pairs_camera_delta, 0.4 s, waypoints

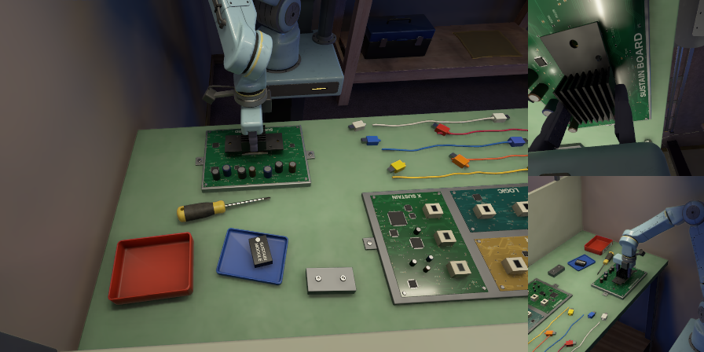R -25 -111 733, 3 61 79, -4 -79 61, 52. Camera 570, -3 -61 -79

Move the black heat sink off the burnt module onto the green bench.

position x=+0 y=+0 z=+0 grip=-8
